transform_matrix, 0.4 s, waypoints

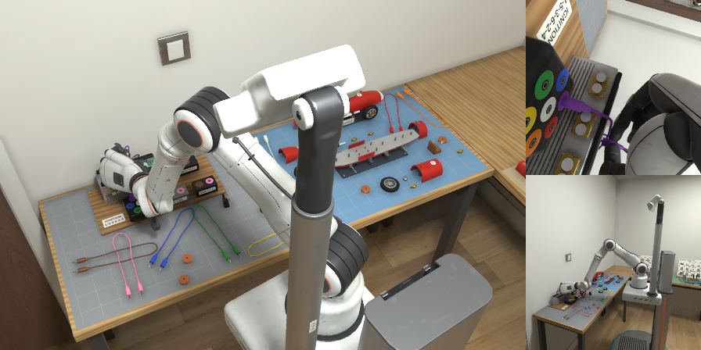R 786 155 104, 75 -54 -37, 60 80 4, 0, tips 24 52 155, 26 78 157, 9 62 100, -14 58 89, -30 57 80. Base. Camera -407 447 1269, 58 -37 -73, -54 -84 -1
matrix: -0.276 0.599 0.751 0.786 0.255 0.799 -0.544 0.155 -0.927 0.041 -0.373 0.104; gripper: 0.000; thumb: 0.024 0.052 0.155; index: 0.026 0.078 0.157; middle: 0.009 0.062 0.100; ring: -0.014 0.058 0.089; little: -0.030 0.057 0.080
base: 0.000 0.000 0.000

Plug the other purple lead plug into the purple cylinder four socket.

matrix: -0.276 0.600 0.751 0.785 0.254 0.799 -0.545 0.154 -0.927 0.041 -0.373 0.101; thumb: 0.025 0.058 0.152; index: 0.027 0.071 0.154; middle: 0.009 0.062 0.099; ring: -0.014 0.058 0.088
